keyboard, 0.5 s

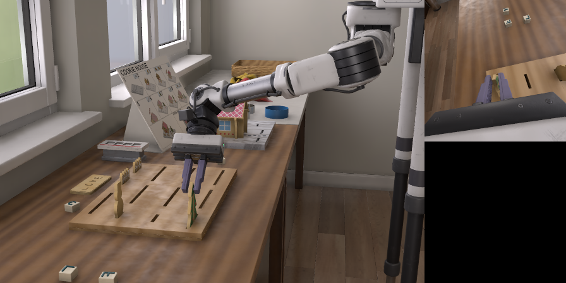R -47 414 1159, -15 71 -69, -98 0 21, 16. Base. Camera 511, 0 26 97, 100 0 0

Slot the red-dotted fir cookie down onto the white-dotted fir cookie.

> d1 r2 x8
